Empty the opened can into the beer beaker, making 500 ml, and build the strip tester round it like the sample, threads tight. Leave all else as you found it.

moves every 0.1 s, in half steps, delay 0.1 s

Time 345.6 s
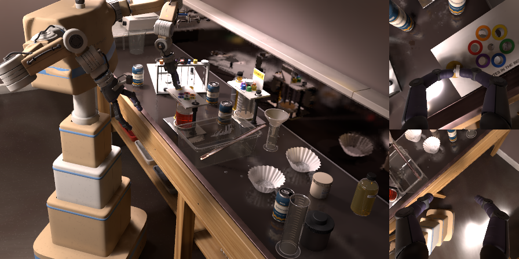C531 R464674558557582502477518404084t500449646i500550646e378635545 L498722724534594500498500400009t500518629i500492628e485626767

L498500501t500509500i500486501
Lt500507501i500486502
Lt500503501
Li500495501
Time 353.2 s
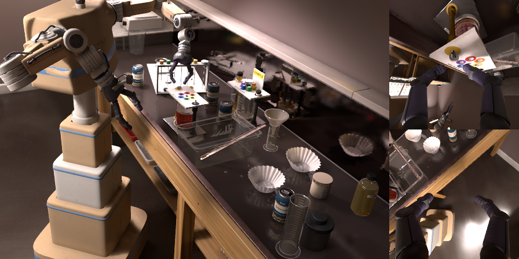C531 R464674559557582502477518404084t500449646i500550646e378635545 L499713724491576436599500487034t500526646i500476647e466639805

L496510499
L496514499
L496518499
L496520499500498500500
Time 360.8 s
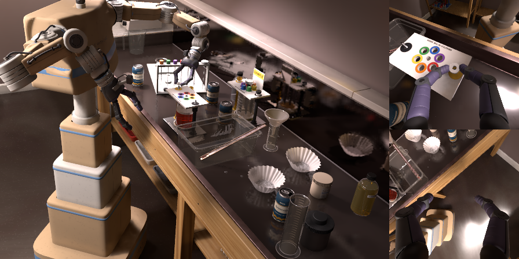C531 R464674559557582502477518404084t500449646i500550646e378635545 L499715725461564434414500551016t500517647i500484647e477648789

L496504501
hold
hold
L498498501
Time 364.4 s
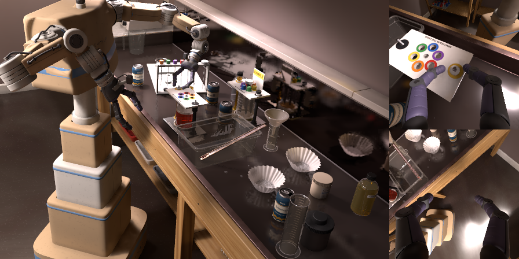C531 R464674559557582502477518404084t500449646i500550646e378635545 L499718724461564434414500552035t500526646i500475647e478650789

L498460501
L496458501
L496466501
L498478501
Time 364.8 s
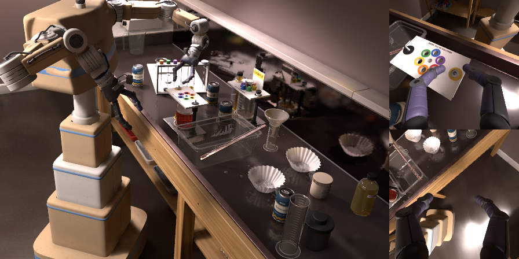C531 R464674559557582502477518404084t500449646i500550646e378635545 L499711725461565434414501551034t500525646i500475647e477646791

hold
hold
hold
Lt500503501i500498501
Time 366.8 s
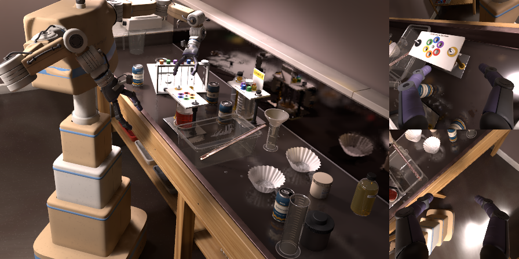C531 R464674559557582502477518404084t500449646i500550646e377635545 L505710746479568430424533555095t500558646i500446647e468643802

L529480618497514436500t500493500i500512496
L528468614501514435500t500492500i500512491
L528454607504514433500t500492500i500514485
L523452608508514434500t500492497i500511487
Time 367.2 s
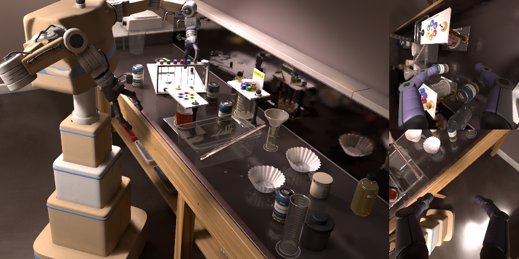C531 R464674559557582502477518404084t500449646i500550646e378635545 L514703774509570429458567561068t500548646i500464638e453640815

L515464609515516436500t500492494i500510492
L509480607526518443500t500492491i500505498
L504490610533520446500t500489488i500505500
L497500615541522450500t500489490i500504500
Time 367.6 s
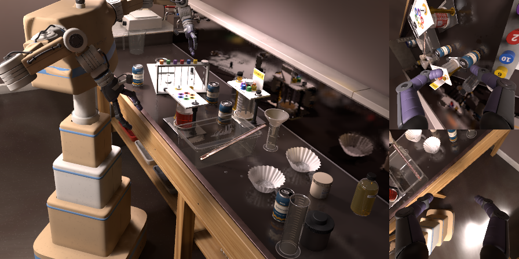C531 R464674559557582502477518404084t500449646i500550646e378635545 L517699794529572437492568573049t500538639i500473631e445639819

L489510613547524458500t500491493
L480522610551526467500t500494497
L470532608556530474500t500496500
L462544600559534485500t500505503i500504498
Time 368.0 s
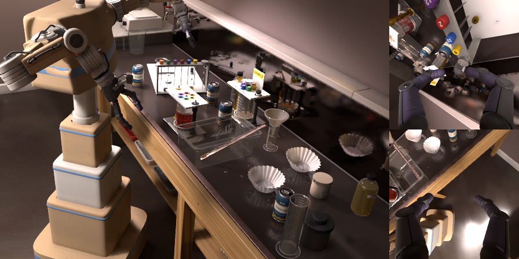C531 R464674559557582502477518404084t500449646i500550646e378635545 L514703819541580456524538590035t500527630i500476631e440640822

L458554591558536498500t500498500i500500499
L452564579556538507500i500499500
L451572568552540515500t500495498i500498501
L447578559551544520500
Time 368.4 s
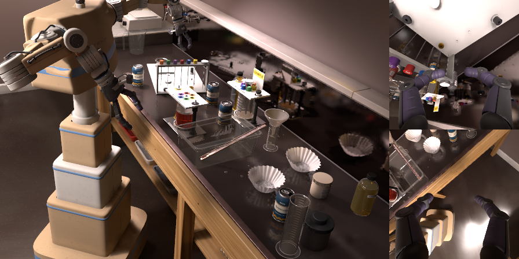C531 R464674559557582502477518404084t500449646i500550646e378635545 L505716839533592480549501587033t500526631i500477630e438641822

L447578551545544525500
L446580545544544529500
L445578540542546531500
L446574536538546532500
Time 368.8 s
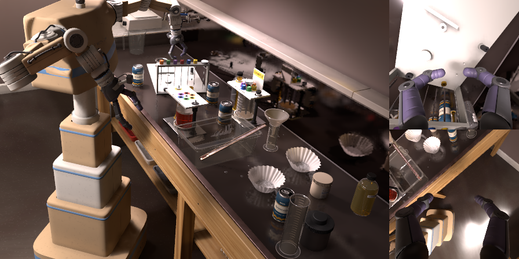C531 R464674559557582502477518404084t500449646i500550646e378635545 L492736851510599507579488561032t500525630i500476631e443644820

L445574534536548531500
L447572531532546530500
L453568526526540527500
L467558517518528519500
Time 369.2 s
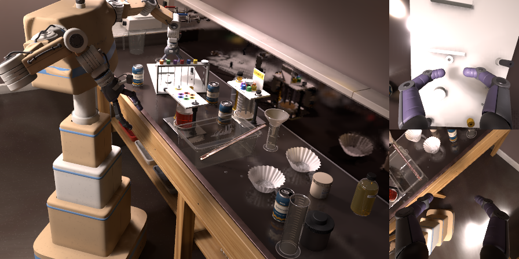C531 R464674559557582502477518404084t500449646i500550646e378635545 L482750858495596527594496533032t500525630i500476631e447648818

L484538506510512509500
L496522501
L498512500
L498506500
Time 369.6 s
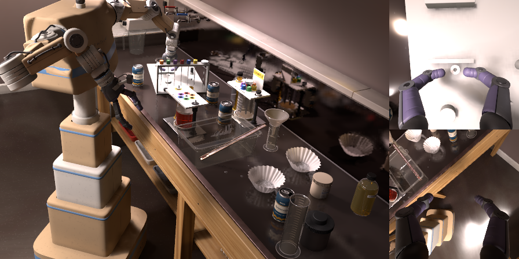C531 R464674559557582502477518404084t500449646i500550646e378635545 L479758860491594534597500524032t500525630i500476631e452653815

hold
hold
hold
hold
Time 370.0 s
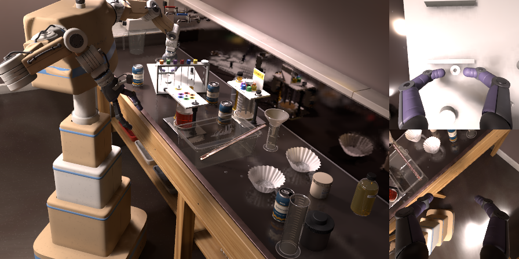C531 R464674559557582502477518404084t500449646i500550646e378635545 L479759860491594534597500524032t500525630i500476631e452654814

hold
L499496498
hold
L499496498
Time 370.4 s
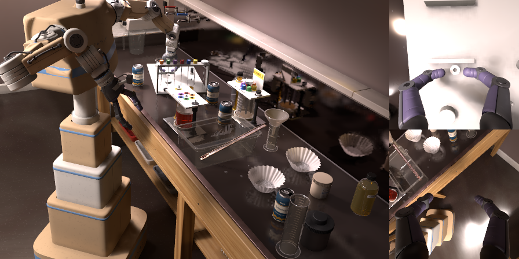C531 R464674559557582502477518404084t500449646i500550646e378635545 L479759860491594534597500524032t500525630i500476631e452654814

hold
hold
L499500498
L499504498
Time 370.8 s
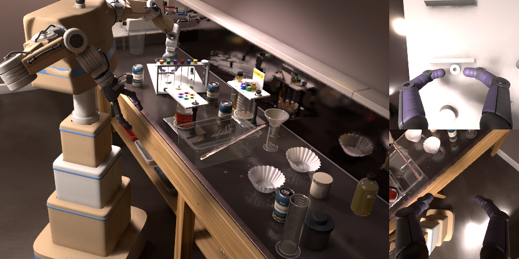C531 R464674559557582502477518404084t500449646i500550646e378635545 L480759859491594534597500524032t500525630i500476631e452654814

L500512498498502500500
L503518497
L500518498
L499516498
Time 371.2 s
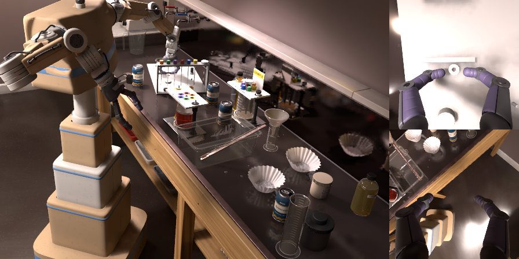C531 R464674559557582502477518404084t500449646i500550646e378635545 L480762859492594533597500524032t500525630i500476631e454657813

L497510497
L498504500
hold
hold
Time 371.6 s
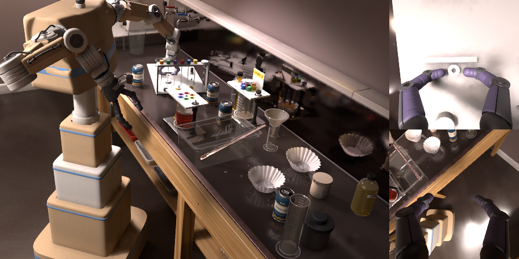C531 R464674559557582502477518404084t500449646i500550646e378635545 L480764859492594533597500524032t500524630i500476630e455659811

hold
Lt500496500i500505500
hold
hold
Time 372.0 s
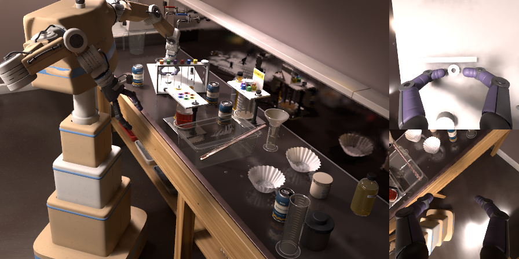C531 R464674559557582502477518404084t500449646i500550646e378635545 L480764859492594533597500524028t500523630i500478630e455659811

Lt500498500i500504500
Lt500498500i500504500
Li500504501
Lt500497501i500504501
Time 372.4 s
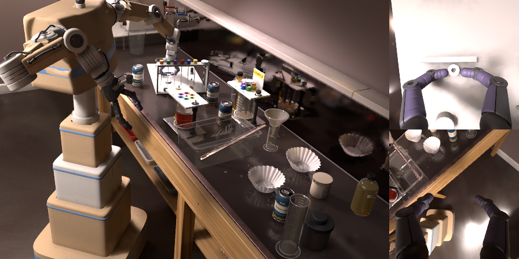C531 R464674559557582502477518404084t500449646i500550646e378635545 L480764859492594533597500524019t500519629i500483630e455659811

Lt500497501i500504501
Lt500496500i500505500
Lt500500499i500503498
Lt500498498i500505497
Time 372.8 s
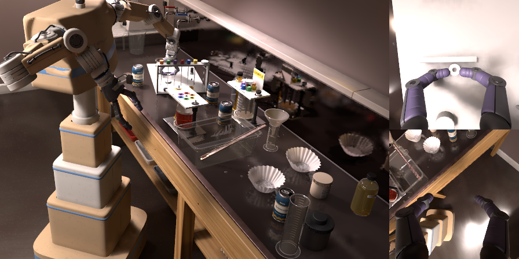C531 R464674559557582502477518404084t500449646i500550646e378635545 L480764859492594533597500524016t500517630i500485631e455659811

Li500506496
L498496500t500495498i500508497
L498494500i500509496
L498478500i500508497
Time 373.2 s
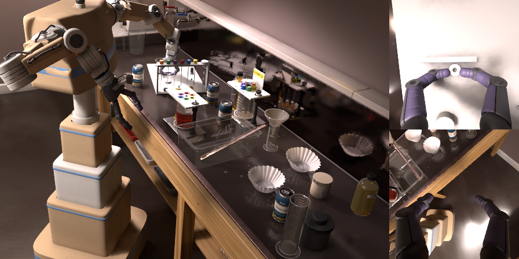C531 R464674559557582502477518404084t500449646i500550646e378635545 L480764859492594533597500524016t500518630i500485631e455659811

L498452500500498500500t500497499i500505498
L498418501501490502500
L500388500501478504500t500496498i500506497
L511374497501476504500i500507497
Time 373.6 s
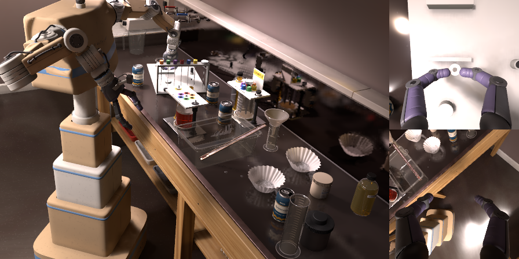C531 R464674559557582502477518404084t500449646i500550646e378635545 L480752859490594533596501528016t500518630i500486631e452652815

L527370492501482504500t500495498i500508496
L547378485502494500500t500494497i500509495
L565386479501506496500t500493497i500510495
L579402463501522496500t500493496i500511494
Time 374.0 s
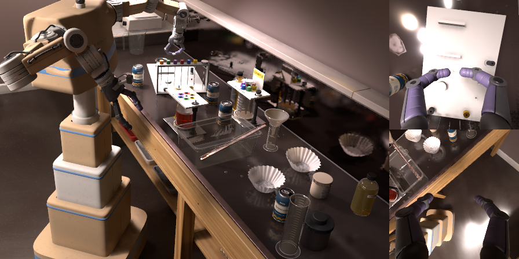C531 R465674559557582502477518404084t500449646i500550646e378635545 L490724857488594532594500535016t500518630i500486631e453641815

L587424445501540496500
L592442425500552498500
L586458410500558500500
L578472397500558502500t500495497i500508496
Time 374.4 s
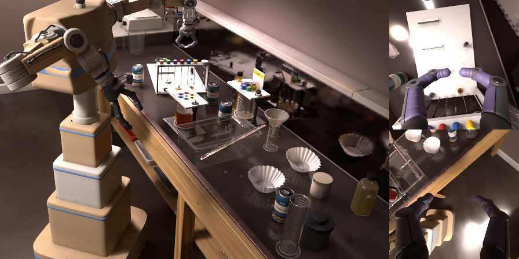C531 R464674559557582502477518404084t500449646i500550646e378635545 L507712845499594534600498507016t500518630i500486631e457637812

L565482390500556502500t500496498i500507497e529478474
L559488383500556500500t500495497i500508496e529472472
L549492380500552500500t500494497i500509495
L540494378500550502500i500510495
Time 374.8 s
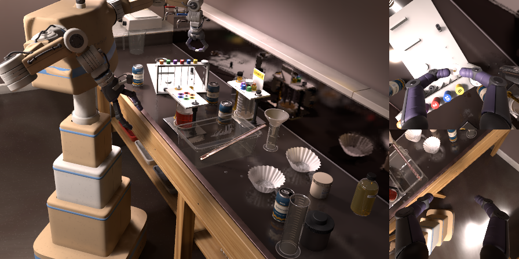C531 R464674559557582502477518404084t500449646i500550646e378635545 L522709821512594533594500466016t500518630i500486631e463632807

L533496372498550501500t500493496i500511494
L527496371498548500500e529482464
L522496374498546500500e531478458
L515496370498548500500t500494497i500510495e531482456
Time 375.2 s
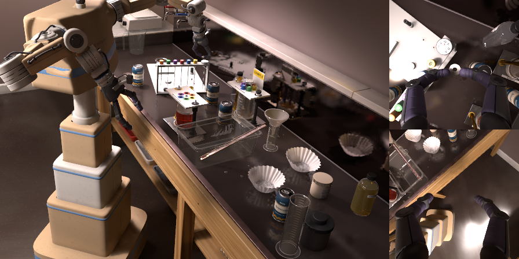C531 R464674559557582502477518404084t500449646i500550646e378635545 L529709794522594527576501435016t500518630i500486631e469629801

L509496370498548501500i500511494
L505494369498550501500t500493496
L500494370498550500500
L494494371498548500500
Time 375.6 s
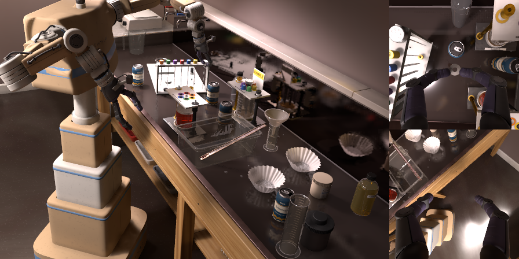C531 R464674559557582502477518404084t500449646i500550646e378635545 L532708762530594516544501410016t500518630i500486631e477625788

L489494374498548500500t500494497i500510495
L484492371498550500500i500509495
L479492372500552502500t500496498i500506497e522488433
L475494375500550502500e518486432
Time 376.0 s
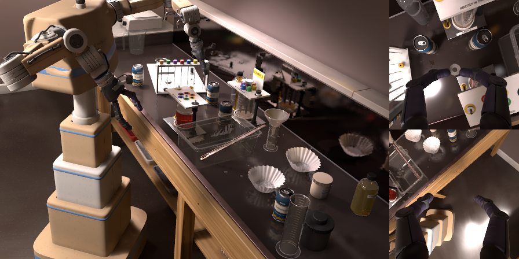C531 R464674558557582502477518404084t500449646i500550646e378635545 L530707737534594505514500401016t500518630i500486631e481624779

L472494376498550500500t500497498
L468494377498550500500
L462494378498552500500i500505497
L459496381498550500500
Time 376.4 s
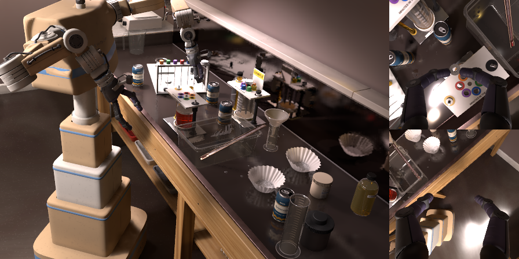C531 R464674558557582502477518404084t500449646i500550646e378635545 L524707710533594493477501403016t500518630i500486631e484622765

L458498385498548500500
L465506413498536500500
L481518458498518500500
L494522492
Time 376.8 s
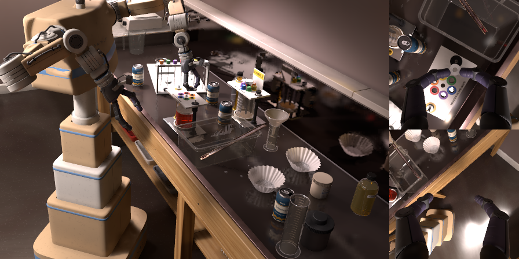C531 R464674558557582502477519404084t500449646i500550646e378635545 L516708688530594483449501414016t500518630i500486631e485623751

L499518504
L499508504498500500500
hold
hold
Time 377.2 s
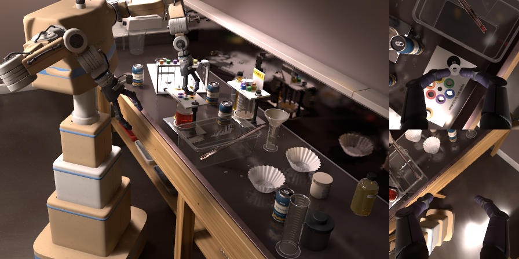C531 R464674558557582502477518404084t500449646i500550646e378635545 L516711688530594482448500414016t500518630i500486631e486625750

hold
L499498504
hold
hold
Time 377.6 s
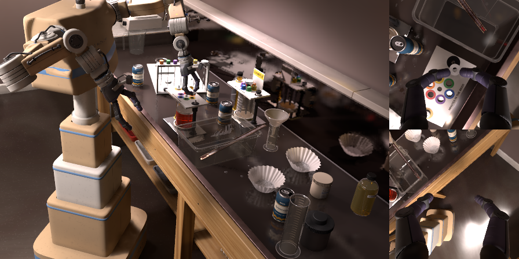C531 R464674558557582502477519404084t500449646i500550646e378635545 L516711688530594482448500414016t500518630i500486631e486625750

L499498506
L498498508
hold
hold
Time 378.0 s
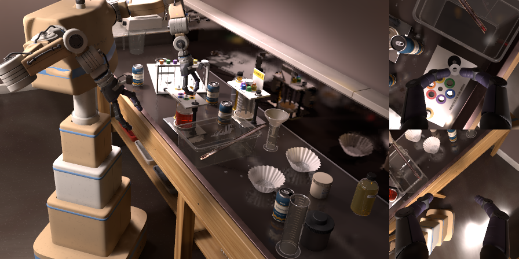C531 R464674558557582502477518404084t500449646i500550646e378635545 L516712689530594482448500414016t500518630i500486631e486625750

hold
hold
hold
hold
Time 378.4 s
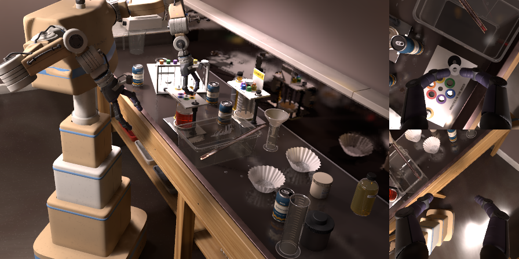C531 R464674558557582502477519404084t500449646i500550646e378635545 L516711688530594482448500414016t500518630i500486631e486625750

hold
hold
L500500502
L500504502
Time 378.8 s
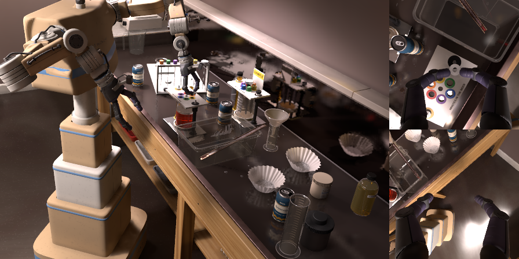C531 R464674558557582502477518404084t500449646i500550646e378635545 L516712688530594482448500414016t500518630i500486631e486626750

L502508500
L506512499
L509514498
L507514498
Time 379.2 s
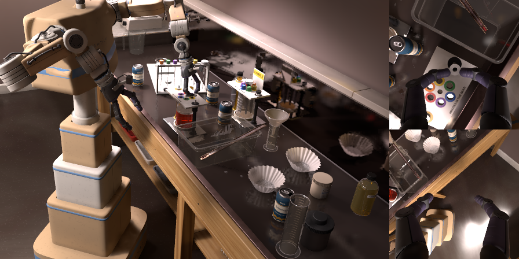C531 R464674558557582502477518404084t500449646i500550646e378635545 L517714688529594482448500414016t500518630i500486631e486627749

L504512499
L502512500
L500510502
L498508501
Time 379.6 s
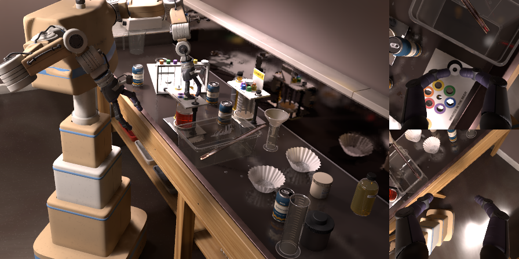C531 R464674558557582502477518404084t500449646i500550646e378635545 L519717687530594482448500414016t500518630i500486631e487629748

hold
L497500503
hold
hold
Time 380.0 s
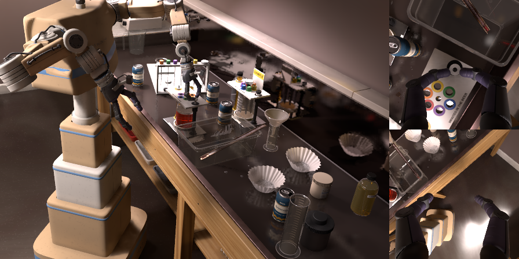C531 R464674558557582502477519404084t500449646i500550646e378635545 L519718687530594482448500414016t500518630i500486631e487630748

hold
hold
L498498501
hold
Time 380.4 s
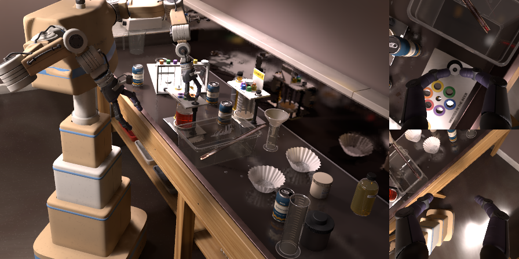C531 R464674558557582502477518404084t500449646i500550646e378635545 L519718687530594482448500414016t500518630i500486631e487630748

hold
L498496501
hold
hold
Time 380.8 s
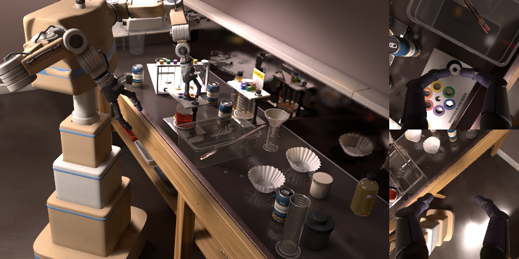C531 R464674558557582502477518404084t500449646i500550646e378635545 L519718687530594482448500414016t500518630i500486631e487630748

L499498504
L499500504
L499502504
L497502503
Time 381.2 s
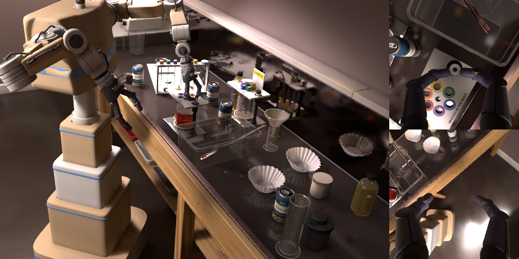C531 R464674558557582502477519404084t500449646i500550646e378635545 L519719687530594482448500414016t500518630i500486631e487630748

L497506503
L498510501
L500514502
L499514504
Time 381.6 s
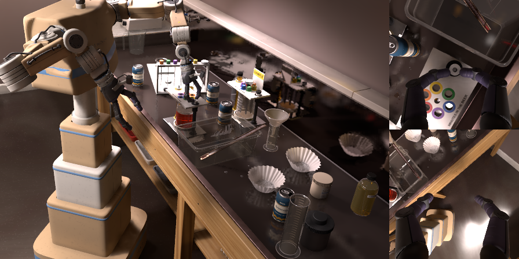C531 R464674558557582502477518404084t500449646i500550646e378635545 L519721687530594482448500414016t500518630i500485631e487631747

L499510504
L497504503
hold
hold
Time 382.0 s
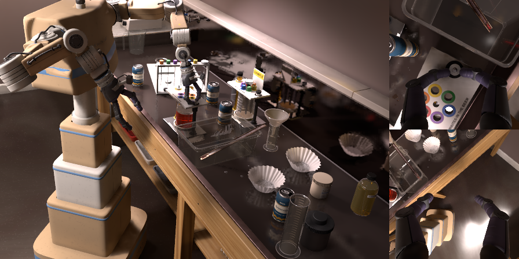C531 R464674558557582502477519404084t500449646i500550646e378635545 L519723687530594482448500414016t500518630i500486631e487633747

hold
Lt500498500i500503499
Lt500501500i500501500
Lt500502500i500498500
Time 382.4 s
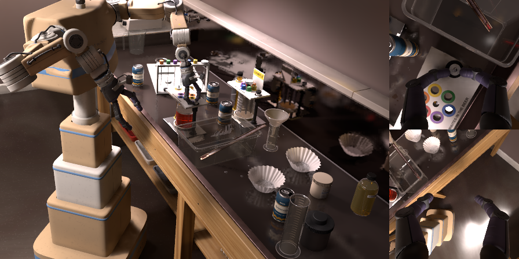C531 R464674558557582502477519404084t500449646i500550646e378635545 L519723687530594482448500414016t500518630i500486631e487633747

Lt500505500i500495500
Lt500506500i500491500
Lt500504500
hold
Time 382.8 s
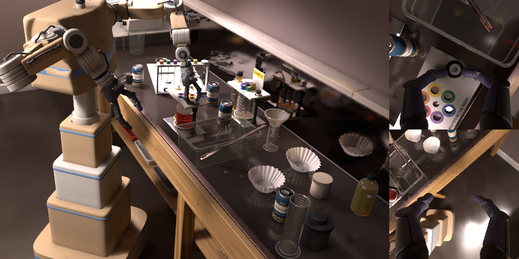C531 R464674558557582502477519404084t500449646i500550646e378635545 L519723687530594482448500414027t500523630i500480631e487633747

hold
hold
Lt500499500
L500494502
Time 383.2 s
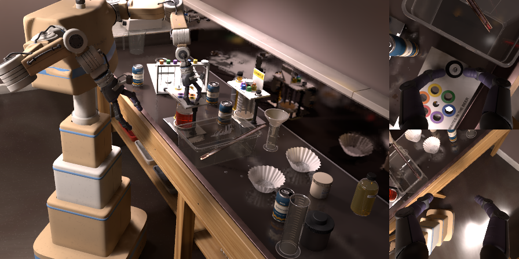C531 R464674558557582502477518404084t500449646i500550646e378635545 L519723687530594482448500414031t500524630i500477631e487633747

L500486502
L497474503
L497460503
L497460503
